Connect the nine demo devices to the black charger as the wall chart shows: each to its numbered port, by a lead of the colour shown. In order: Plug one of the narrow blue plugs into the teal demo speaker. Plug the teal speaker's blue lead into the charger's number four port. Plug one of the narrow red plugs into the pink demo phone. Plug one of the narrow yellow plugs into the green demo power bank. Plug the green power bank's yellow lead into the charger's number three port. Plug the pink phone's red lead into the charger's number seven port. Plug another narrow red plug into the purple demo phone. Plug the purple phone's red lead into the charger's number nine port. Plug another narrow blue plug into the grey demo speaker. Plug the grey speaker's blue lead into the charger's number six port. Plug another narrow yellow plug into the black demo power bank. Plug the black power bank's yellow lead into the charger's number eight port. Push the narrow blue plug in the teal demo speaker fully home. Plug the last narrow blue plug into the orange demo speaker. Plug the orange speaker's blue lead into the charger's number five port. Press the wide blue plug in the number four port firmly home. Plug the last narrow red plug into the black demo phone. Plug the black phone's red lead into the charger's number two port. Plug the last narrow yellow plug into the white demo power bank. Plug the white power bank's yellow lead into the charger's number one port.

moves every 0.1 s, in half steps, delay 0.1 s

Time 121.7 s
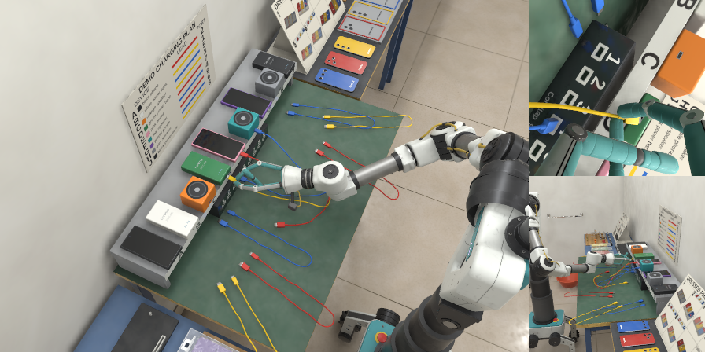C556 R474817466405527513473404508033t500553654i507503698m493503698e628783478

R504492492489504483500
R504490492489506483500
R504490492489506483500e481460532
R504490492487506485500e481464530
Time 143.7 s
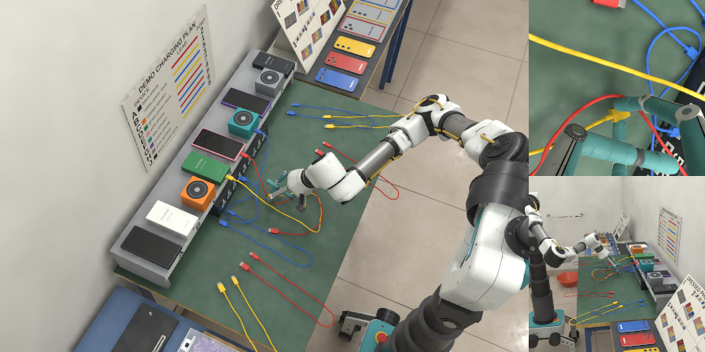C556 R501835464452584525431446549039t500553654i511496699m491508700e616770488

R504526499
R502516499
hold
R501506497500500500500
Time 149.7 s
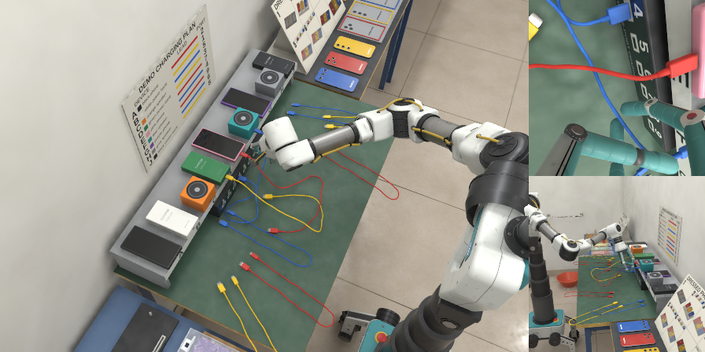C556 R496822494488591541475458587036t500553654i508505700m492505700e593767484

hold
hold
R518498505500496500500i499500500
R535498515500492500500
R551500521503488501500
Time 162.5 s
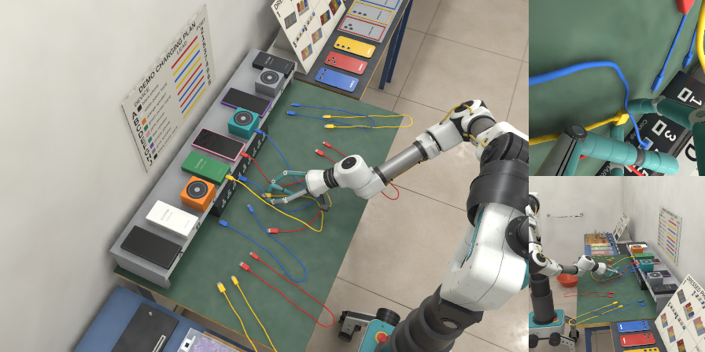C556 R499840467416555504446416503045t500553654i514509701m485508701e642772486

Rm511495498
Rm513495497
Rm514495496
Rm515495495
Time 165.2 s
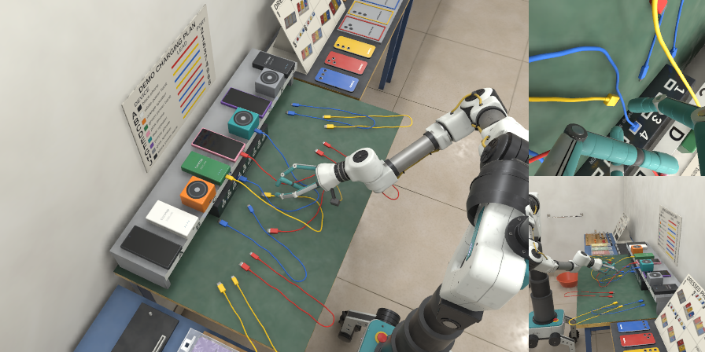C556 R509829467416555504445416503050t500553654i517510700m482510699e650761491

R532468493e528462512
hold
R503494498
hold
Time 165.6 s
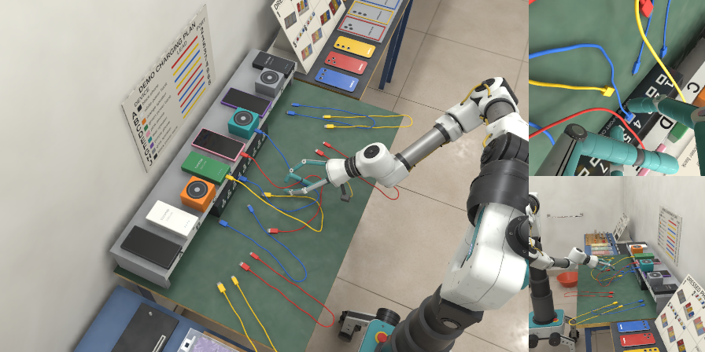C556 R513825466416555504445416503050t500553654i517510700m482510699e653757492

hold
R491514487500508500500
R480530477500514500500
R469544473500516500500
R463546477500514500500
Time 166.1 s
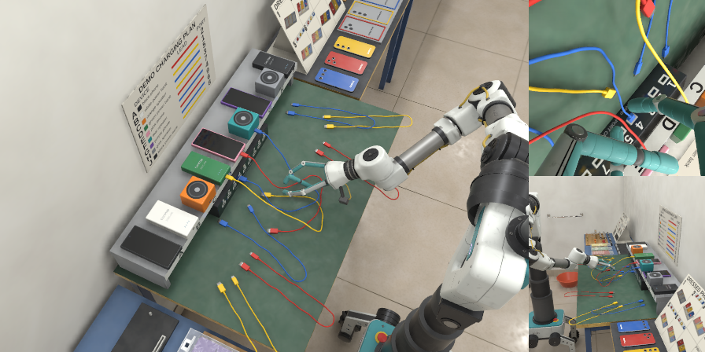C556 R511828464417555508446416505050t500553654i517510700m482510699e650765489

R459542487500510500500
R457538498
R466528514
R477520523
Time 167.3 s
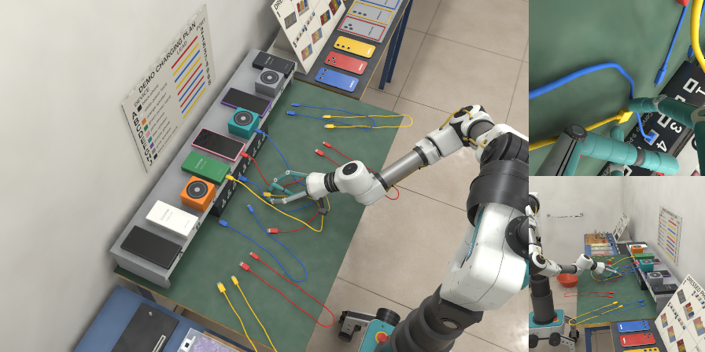C556 R499841468417555513446416509050t500553654i517510700m482510699e641776483

hold
hold
Ri492495500m507496501
hold
Rm507496500
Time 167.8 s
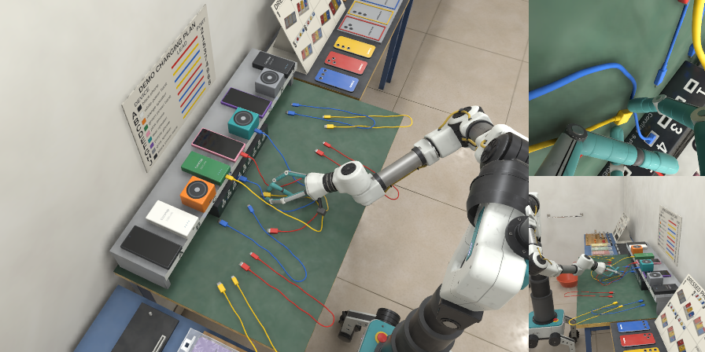C556 R499841468417555513446416509044t500553654i514508700m486508700e641776483

Ri495497499m507497499
Ri492496498m510495497
Ri489494497m513494496
Ri487494496m514493495
Ri485494495m515494495
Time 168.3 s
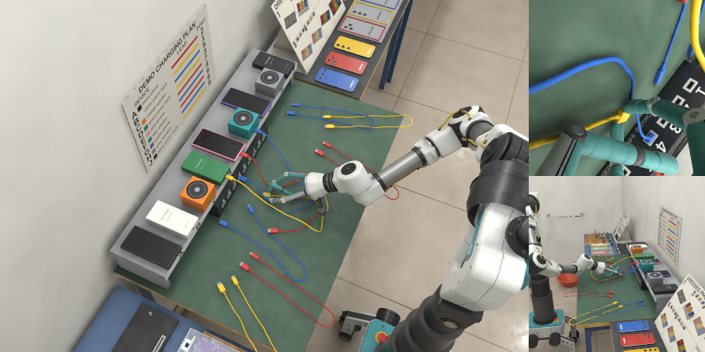C556 R499840468417554513446416509041t500553654i513506701m488506700e641776483

hold
Ri484496495m515495495
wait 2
R514496495
R524488493e521482510
R525470490e519474516
R511452488501502502500e508472519
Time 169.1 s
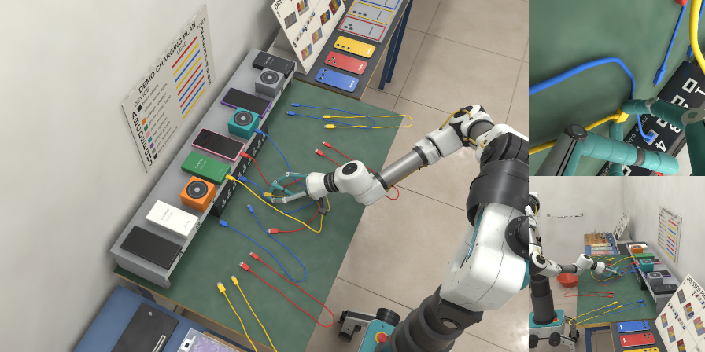C556 R501839467417555513446416509040t500553654i512505700m488504700e643774485

R492444488501508502500e491486511
R478448489500516500500
R466462489500524500500
R460476491500530500500
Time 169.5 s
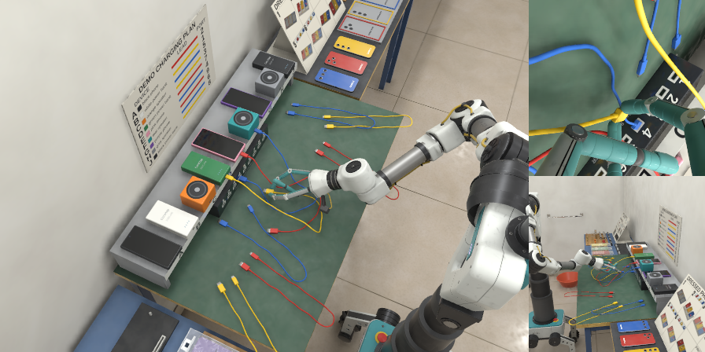C556 R499831466418554517447416512040t500553654i512505700m488504700e640774485

R455484494502532499500
R452490497502532499500
R443500495500526500500
R436510495500516500500
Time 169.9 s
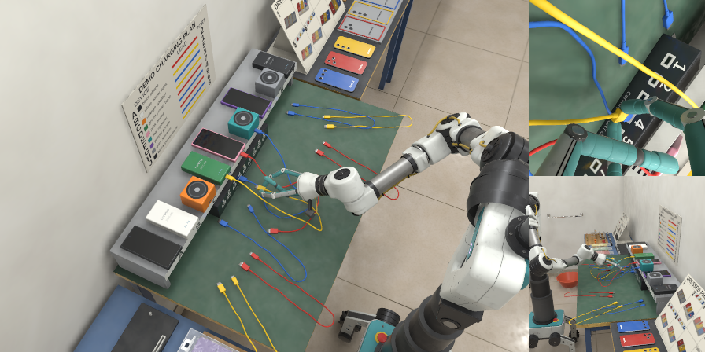C556 R492829467423554532450416521040t500553654i512505700m488504700e628783478

R436516498500508500500e439524474
R444516500e450514483
R466512499e470506491
R483504497
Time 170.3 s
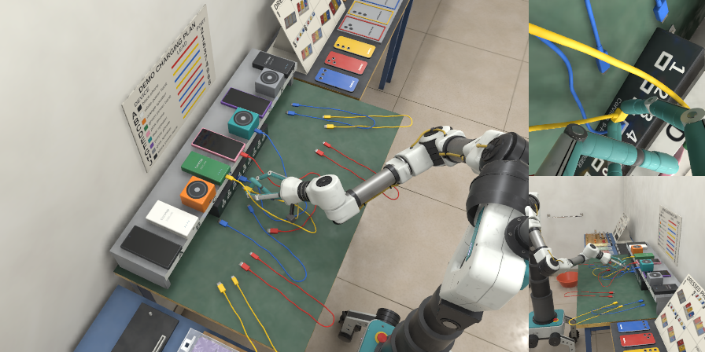C556 R481832467424555536451416524040t500553654i512505700m488504700e619787474

R496498498
hold
hold
R494496499502500499500
R490494500502500496500
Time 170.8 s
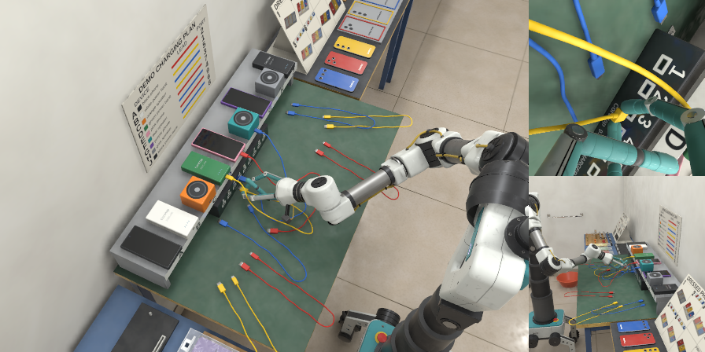C556 R480832467424555536451416524040t500553654i512505700m488504700e618787473

R486494500501500494500
R488496501
R491496501501500497500
R492498503
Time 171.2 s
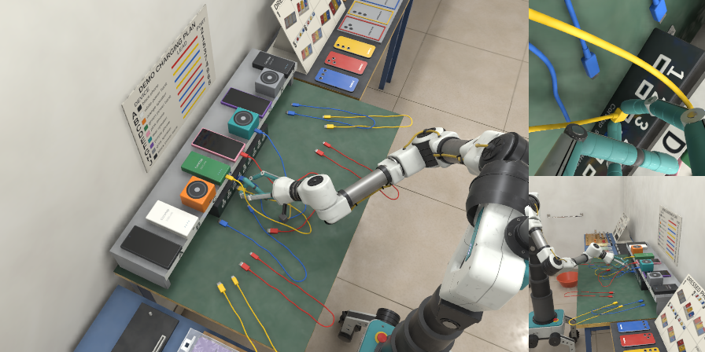C556 R478832468426556536449417523040t500553654i512505700m488504700e615787473

R493498505
R493498505
R493496505
R491496504
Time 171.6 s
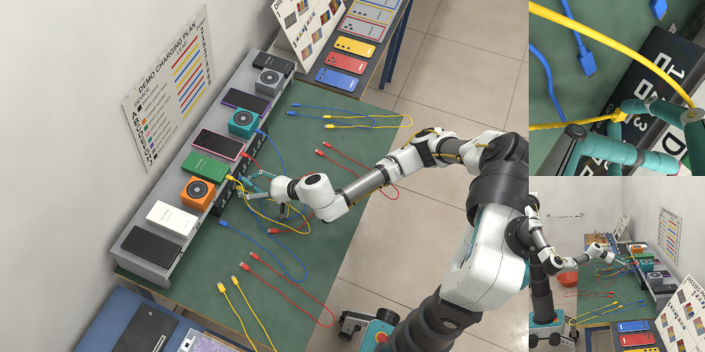C556 R477832469426557536448418523039t500553654i512504700m488503700e615787473

R489496505
R489498505
R491498504
hold
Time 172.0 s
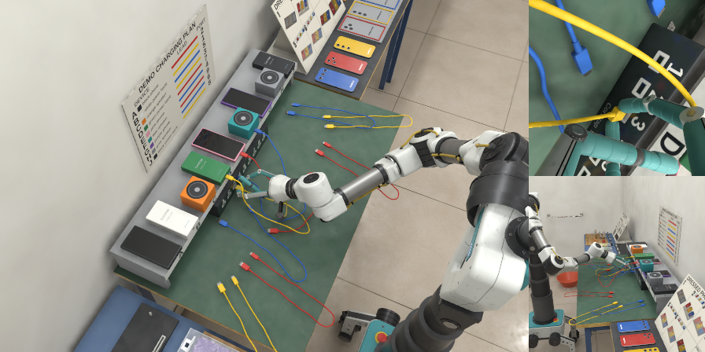C556 R476832469426557536448418523039t500553654i512501700m488501699e614787473

R499498498
R504498495
hold
hold
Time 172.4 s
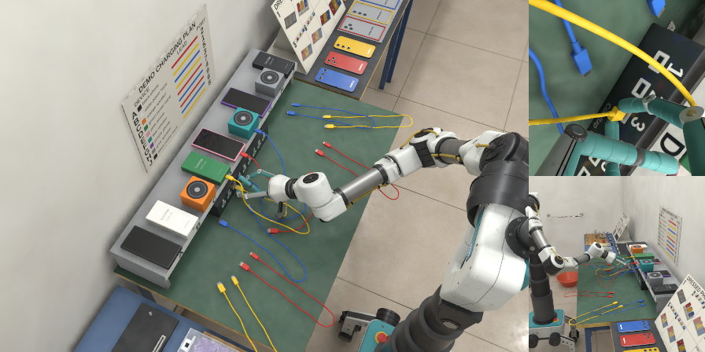C556 R476832469426557536448418523039t500553654i512502700m488501699e614787473

hold
Ri505503500m493504500
Ri508504500m493504499
Ri507504499m494503498
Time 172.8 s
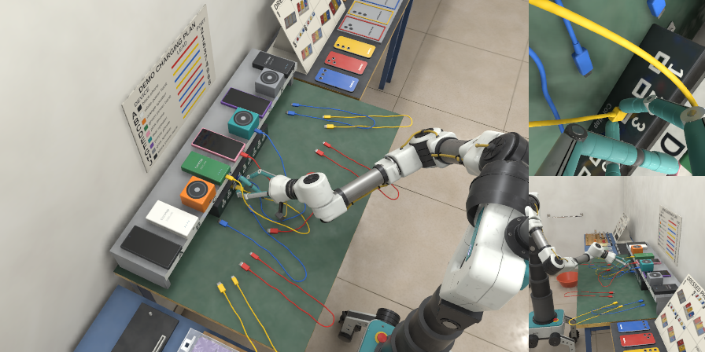C556 R476832469426556536448417523045t500553654i515504700m484504699e614787473

Ri504503500m496503500
Ri499502500m501503501
Ri497502500m503503501
Ri497501500
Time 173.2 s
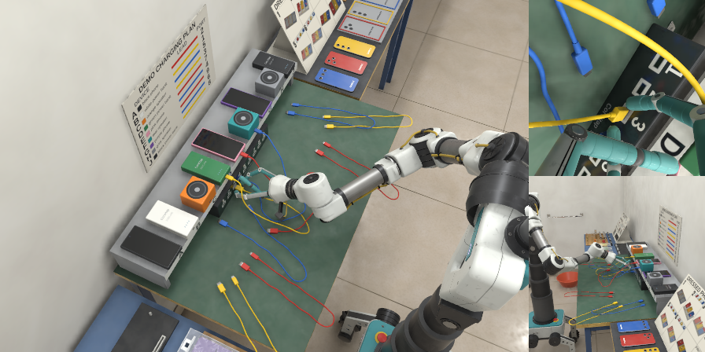C556 R476832469426556536448418523048t500553654i517508700m483508699e614787473

Rm502501500
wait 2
R510498493
R516500491497502499500
R519504489
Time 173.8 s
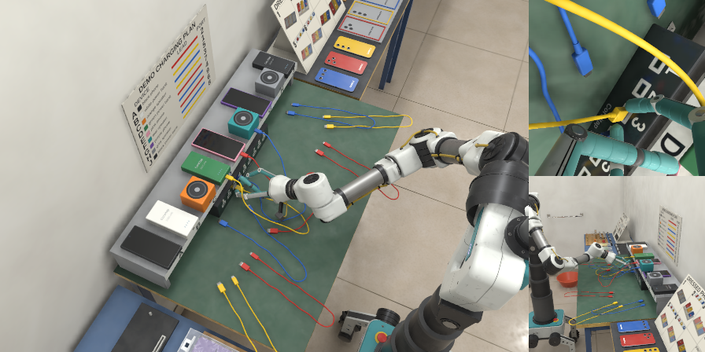C556 R476832469426557536448418523047t500553654i516508699m485509699e615787473

R516506491497502499500
hold
hold
R502500496
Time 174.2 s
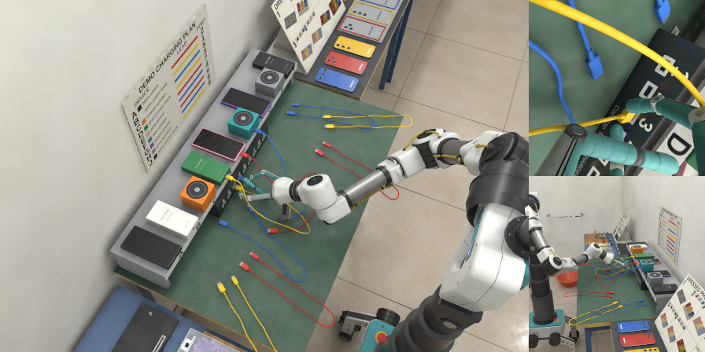C556 R479833468426557536448418525047t500553654i516508699m485509699e616788473

hold
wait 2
Ri494497498m506497499
hold
Ri494497499m506497499
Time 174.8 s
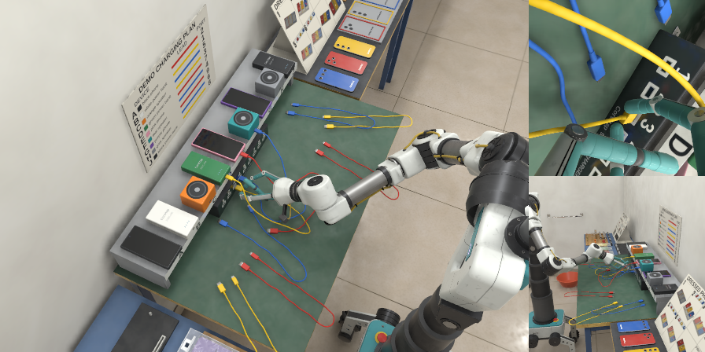C556 R479834467427557536448418525040t500553654i511506698m489506699e616788473

Ri495498499m506497498
Rm506497498
Ri494498499
hold
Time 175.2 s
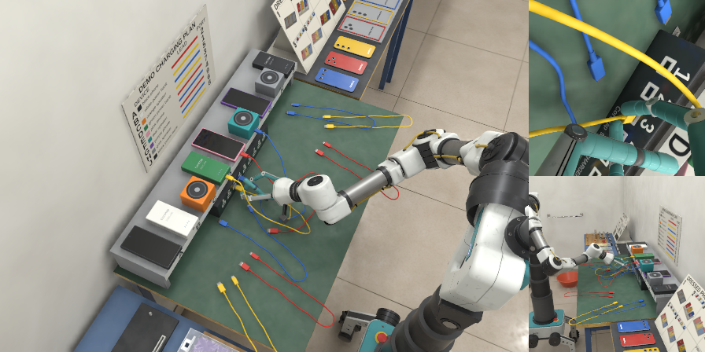C556 R479834467427557536448418525038t500553654i511505698m490505698e616788473

hold
Rm506499498
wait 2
R498494501
R495492503500498500500
R492490506e496488512
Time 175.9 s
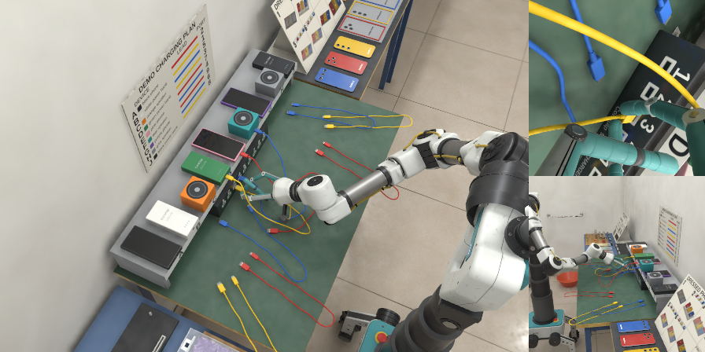C556 R479834468427558536448418525038t500553654i511504699m490504698e616787473

R488490508i494501499m505501499
R486490507
R484490509i495505500m504503500
R481490508
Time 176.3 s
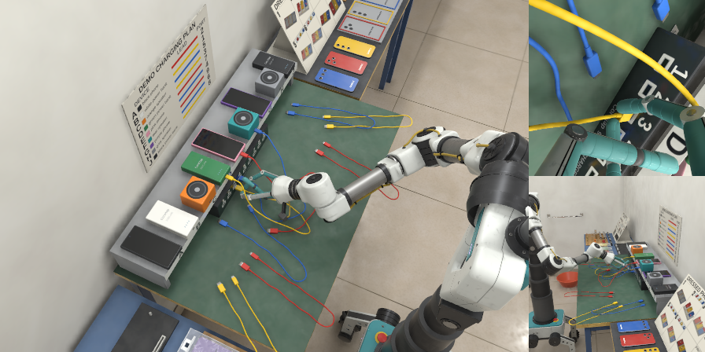C556 R478833468426558535448418525037t500553654i510499698m489500697e615786474

R480490509
hold
R487492506
hold
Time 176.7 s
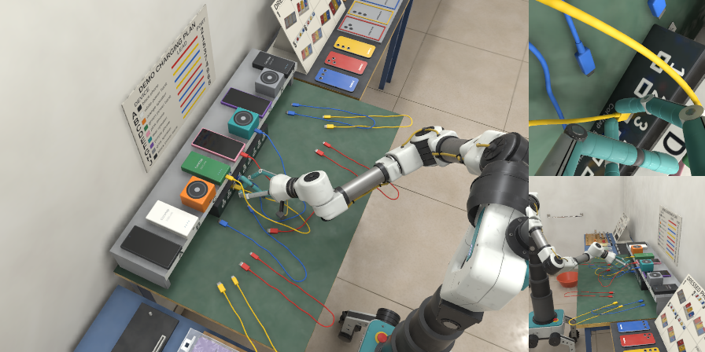C556 R476832469426558535448419525037t500553654i511498698m490499697e614786474

hold
R497496502
R502500499
R508504494
R512504492
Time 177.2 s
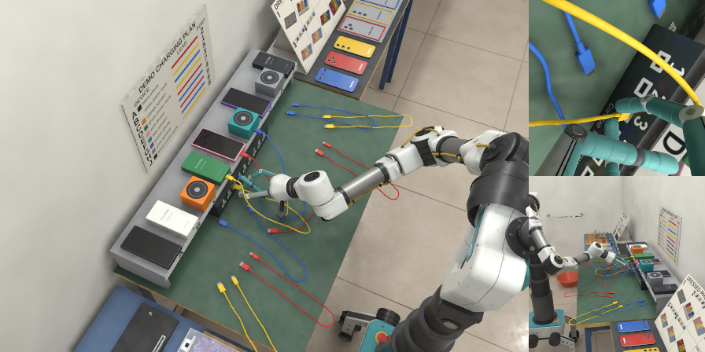C556 R477832469426558535448418525037t500553654i511500698m490501698e615786474

R510502493
Ri495502499m504500499
Ri495499498m504498498
hold
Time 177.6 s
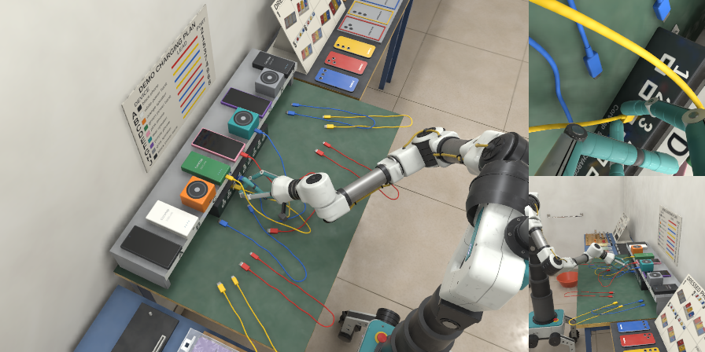C556 R478833468426558535448418525038t500553654i511506700m490505699e616787474

hold
Rm504500499
Ri495501499m503500500
R503498498m504499499
Rm504498499
Ri495500499
hold
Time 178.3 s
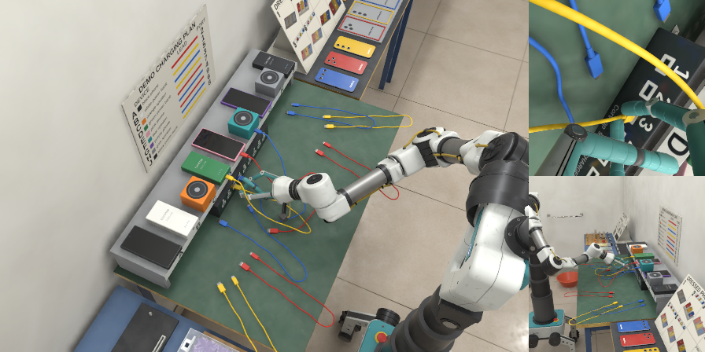C556 R478833468426558535448418525037t500553654i511506700m493504698e616787474

hold
Ri507504499m494503498
Ri506503498m495503498
Ri506503499m495503499
Ri504502501m492505502
Ri501501501m494503503
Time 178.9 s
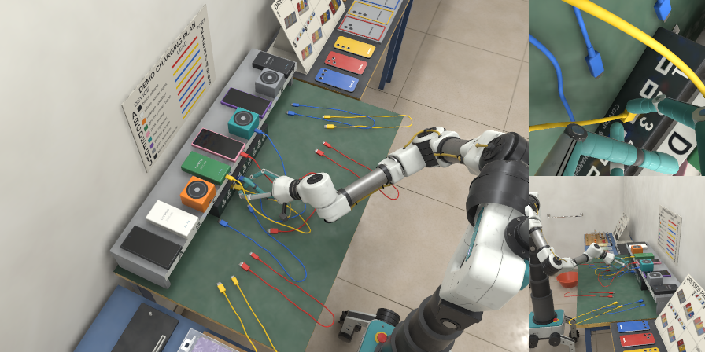C556 R479833468426558535448418525047t500553654i517510698m486508697e616787474

Ri500500501
Rm500500501
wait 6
R515484490
R534470482
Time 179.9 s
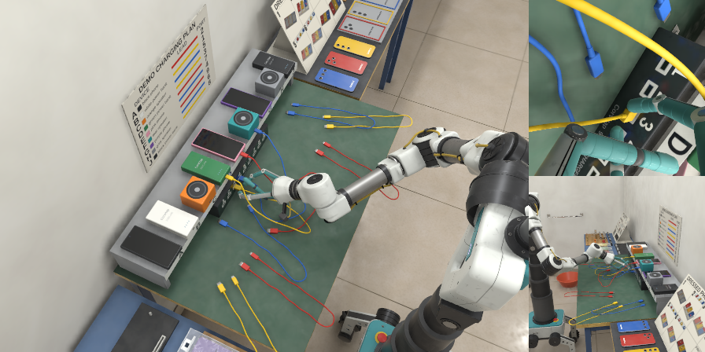C556 R479833468426557535448418525049t500553654i517510699m483510699e617787474

R556454472e538486520
R570446464e547482523
R579442456500498500500e553480524
R583448451501492502500e559480523
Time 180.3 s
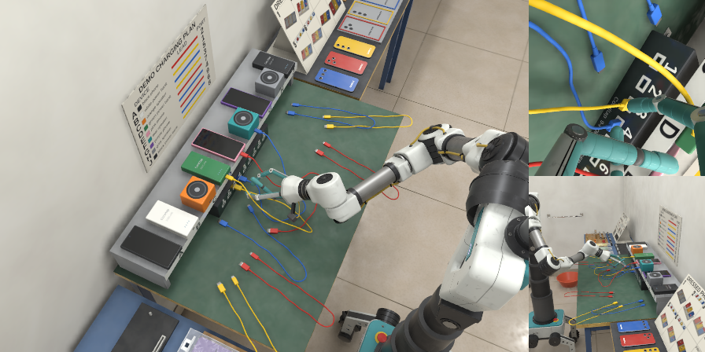C556 R488826463426557535448418525049t500553654i517510699m483510699e624784477

R581470437501482502500e569476523
R572494429501472502500e571474522
R562518424499464503500e570472520
R553532422501460504500e564470519
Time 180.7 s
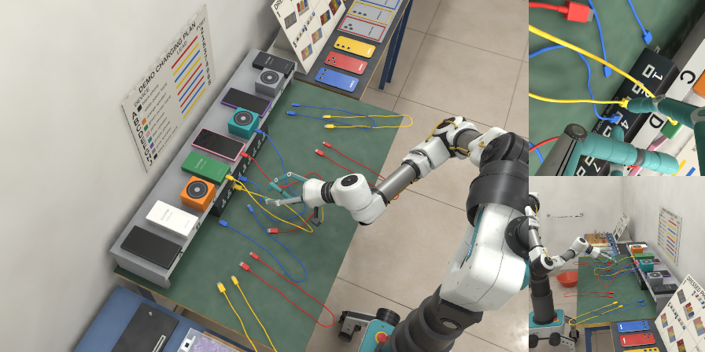C556 R501821452422557527446418518049t500553654i517510699m483510699e635781480

R545538428501462504500
R538536435501464504500
R530530448499470503500
R522520461501478502500
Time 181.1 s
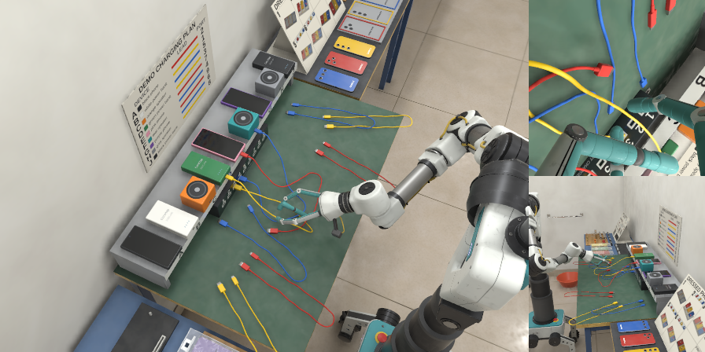C556 R508828439417555509446416506049t500553654i517510699m483510699e643778482

R513510477500486500500
R507504488
hold
hold
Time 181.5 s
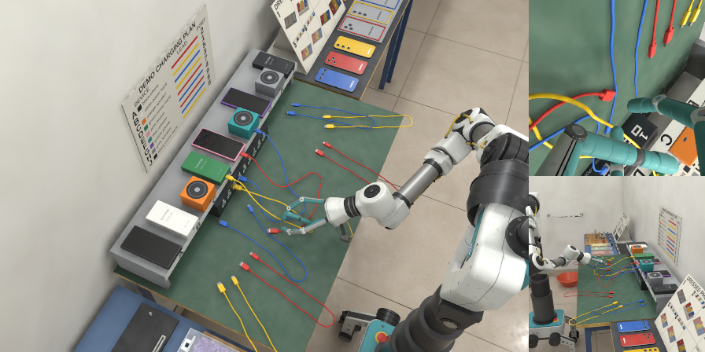C556 R510830435416554503446416502049t500553654i517510699m483510699e644777482

hold
R496510491500504500500
R490522485500506500500
R478536486
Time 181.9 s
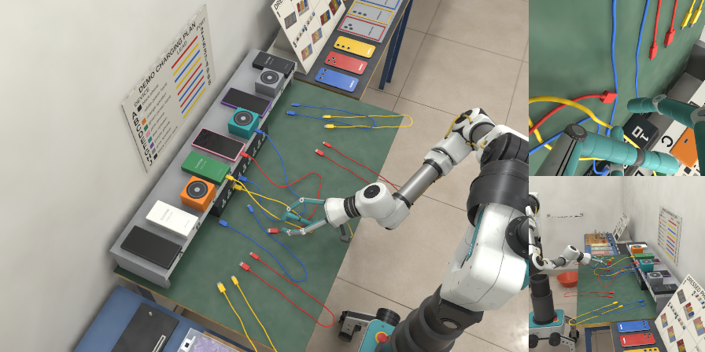C556 R509832434416554504446416503049t500553654i517510699m483510699e644779480

R469540494
R470536506
R476526511
R488520511
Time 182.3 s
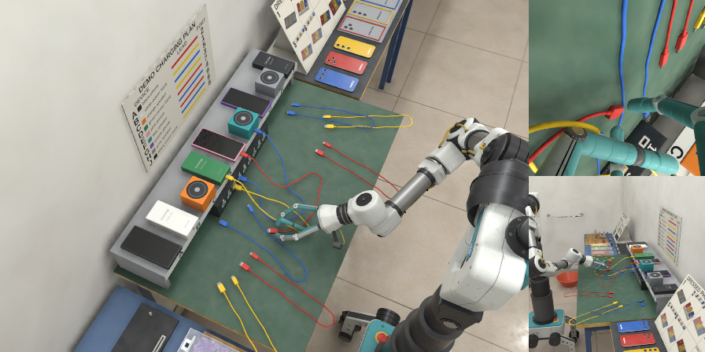C556 R505838435416554504446416503049t500553654i517510699m483510699e641783477

R494514502
R499510498
hold
hold
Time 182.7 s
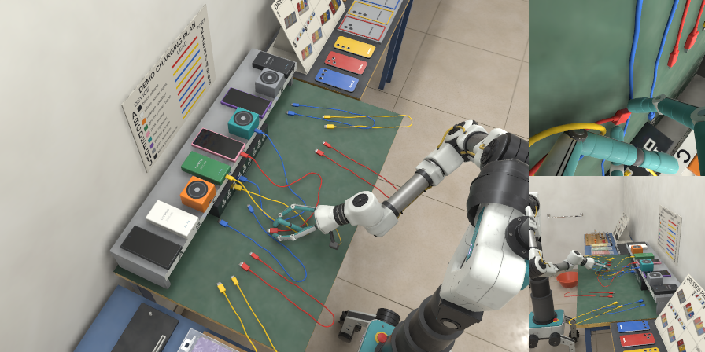C556 R504841436416554504446416503049t500553654i517510699m483510699e640784476

hold
Ri492496500m507496501
hold
Rm506496500
R501498497i495496499m507496498
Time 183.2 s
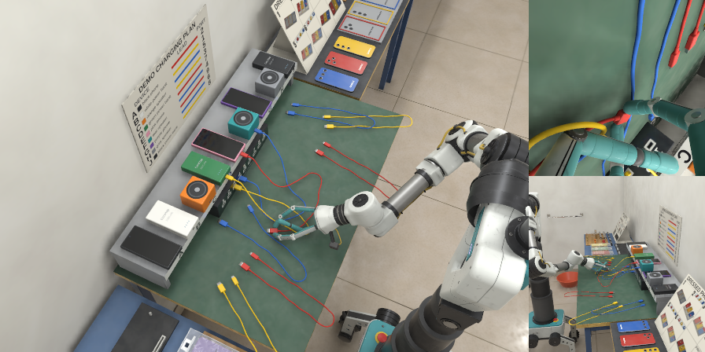C556 R504841436416554504446416503043t500553654i513507700m486508701e640784476

Ri492495498m511494497
Ri489494497m512494496
Ri488494497m513494496
Ri487494496m514494495
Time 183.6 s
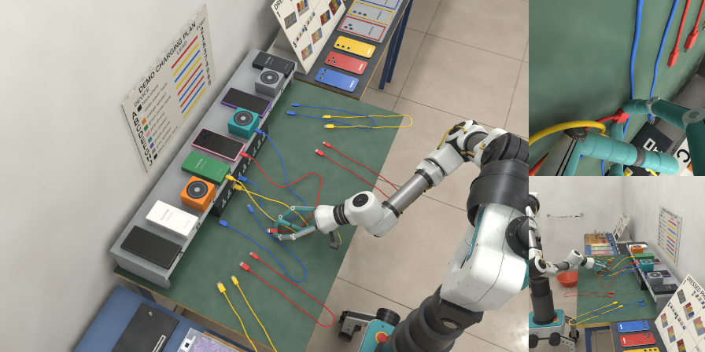C556 R504840436416554504446416503041t500553654i512506701m488506700e640784477

Ri485494495m515495495
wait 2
Ri507504500m493504500
Ri508504500m492504500
Ri508504500m492504500
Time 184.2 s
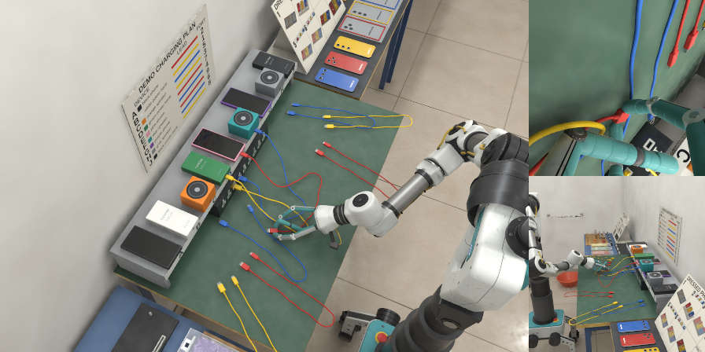C556 R504841436416554504446416503047t500553654i516508700m483508700e640784476

Ri504502500m497502500
Ri499500499m501500499
Ri497500499m503500499
hold
Rm501500500
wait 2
R512474497e509482516
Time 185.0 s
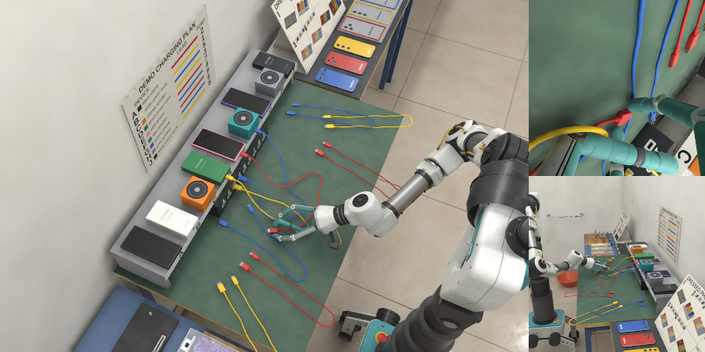C556 R504841435416555504446416503050t500553654i517510700m483510699e640784476

R522452497e515470526
R532440497e522464529
R532444497e524466525
R522460497e519476516
